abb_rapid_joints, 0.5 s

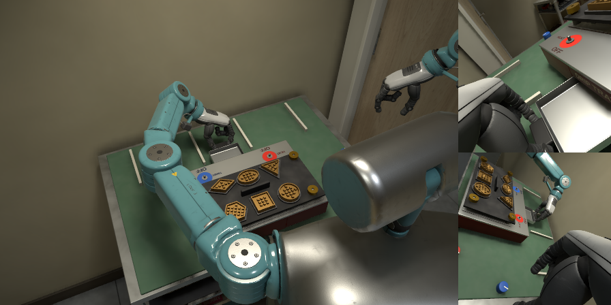R joints 111 46 -70 90 112 -82 -26, 539 -173 1046, 0 0 -100, 26 97 0, 29, tips 15 16 124, 15 77 126, 6 43 74. L joints 101 39 -94 47 133 -78 -66, 622 278 862, -18 -9 -98, -34 94 -3, 20, tips 14 -23 124, 15 -70 125, 7 -45 63. Torso joints 189. Base. Camera -178 259 1683, 68 0 -73, -4 -100 -3
T_ROB_R: MoveAbsJ [110.8,45.9,-70.1,90.0,112.3,-82.0,-26.1], vmax, fine, tool0;
T_ROB_R: g_MoveTo 28.9;
T_ROB_R: Set_thumb [15.3,16.3,124.3];
T_ROB_R: Set_index [15.2,77.2,125.6];
T_ROB_R: Set_middle [6.1,43.3,73.8];
T_ROB_L: MoveAbsJ [101.4,39.0,-94.1,46.6,132.5,-77.6,-65.5], vmax, fine, tool0;
T_ROB_L: g_MoveTo 19.9;
T_ROB_L: Set_thumb [13.6,-22.7,124.1];
T_ROB_L: Set_index [14.5,-70.3,125.2];
T_ROB_L: Set_middle [6.8,-45.0,63.1];
Set_torso [188.6];
Set_base [0.0,0.0,0.0];

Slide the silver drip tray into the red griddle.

T_ROB_R: MoveAbsJ [111.1,45.8,-70.1,90.1,112.3,-82.1,-25.8], vmax, fine, tool0;
T_ROB_R: g_MoveTo 28.8;
T_ROB_R: Set_thumb [15.5,16.4,124.4];
T_ROB_R: Set_middle [6.1,43.4,73.5];
T_ROB_L: MoveAbsJ [99.6,34.4,-95.8,37.4,140.3,-90.8,-65.9], vmax, fine, tool0;
T_ROB_L: g_MoveTo 4.8;
T_ROB_L: Set_thumb [19.3,-67.5,104.2];
T_ROB_L: Set_index [23.4,-25.3,102.1];
T_ROB_L: Set_middle [6.8,-45.1,63.1];
Set_torso [187.1];
Set_base [-0.2,-0.1,0.0];
